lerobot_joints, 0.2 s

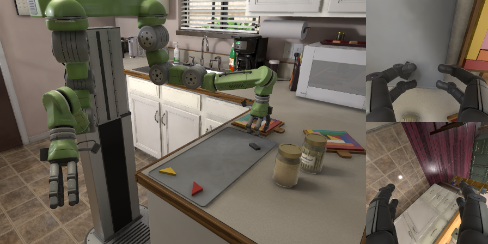R joints 35 -25 59 95 36 -110 27, 468 -463 1090, 51 -35 -79, 72 -32 61, 126, tips 18 -74 147, 18 74 147, -18 74 147, -18 -74 147. L joints 16 14 64 25 46 -128 -59, 581 340 1011, 0 0 -100, -2 100 0, 38, tips 18 27 131, 18 -27 131, -18 -27 131, -18 26 131. Torso joints 811. Base. Camera 1008 -638 1517, -61 68 -41, 75 66 0
{"right_j1.pos": 34.8, "right_j2.pos": -25.1, "right_j3.pos": 58.9, "right_j4.pos": 95.0, "right_j5.pos": 36.1, "right_j6.pos": -110.3, "right_j7.pos": 27.0, "right_grip.pos": 100, "right_thumb_x.pos": 18.4, "right_thumb_y.pos": -73.9, "right_thumb_z.pos": 146.7, "right_index_x.pos": 18.4, "right_index_y.pos": 73.7, "right_index_z.pos": 146.7, "right_middle_x.pos": -18.4, "right_middle_y.pos": 73.7, "right_middle_z.pos": 146.7, "right_ring_x.pos": -18.4, "right_ring_y.pos": -73.7, "right_ring_z.pos": 146.7, "left_j1.pos": 15.8, "left_j2.pos": 14.1, "left_j3.pos": 63.6, "left_j4.pos": 24.6, "left_j5.pos": 45.5, "left_j6.pos": -128.0, "left_j7.pos": -59.0, "left_grip.pos": 30, "left_thumb_x.pos": 18.4, "left_thumb_y.pos": 26.8, "left_thumb_z.pos": 130.9, "left_index_x.pos": 18.4, "left_index_y.pos": -27.0, "left_index_z.pos": 130.9, "left_middle_x.pos": -18.4, "left_middle_y.pos": -27.1, "left_middle_z.pos": 131.1, "left_ring_x.pos": -18.4, "left_ring_y.pos": 26.2, "left_ring_z.pos": 131.3, "t1.pos": 811.1, "forward.pos": 0.0, "left.pos": 0.0, "turn_left.pos": 0.0}

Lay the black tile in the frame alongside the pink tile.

{"right_j1.pos": 34.8, "right_j2.pos": -25.0, "right_j3.pos": 58.8, "right_j4.pos": 95.0, "right_j5.pos": 36.1, "right_j6.pos": -110.3, "right_j7.pos": 27.0, "right_grip.pos": 100, "right_thumb_x.pos": 18.4, "right_thumb_y.pos": -73.8, "right_thumb_z.pos": 146.7, "right_index_x.pos": 18.4, "right_index_y.pos": 73.6, "right_index_z.pos": 146.7, "right_middle_x.pos": -18.4, "right_middle_y.pos": 73.6, "right_middle_z.pos": 146.7, "right_ring_x.pos": -18.4, "right_ring_y.pos": -73.6, "right_ring_z.pos": 146.7, "left_j1.pos": 13.3, "left_j2.pos": 14.7, "left_j3.pos": 62.0, "left_j4.pos": 25.7, "left_j5.pos": 45.6, "left_j6.pos": -128.1, "left_j7.pos": -66.4, "left_grip.pos": 30, "left_thumb_x.pos": 18.4, "left_thumb_y.pos": 26.7, "left_thumb_z.pos": 130.9, "left_index_x.pos": 18.4, "left_index_y.pos": -27.1, "left_index_z.pos": 130.9, "left_middle_x.pos": -18.4, "left_middle_y.pos": -27.2, "left_middle_z.pos": 131.0, "left_ring_x.pos": -18.4, "left_ring_y.pos": 26.3, "left_ring_z.pos": 131.2, "t1.pos": 811.2, "forward.pos": 0.2, "left.pos": -0.2, "turn_left.pos": 0.0}
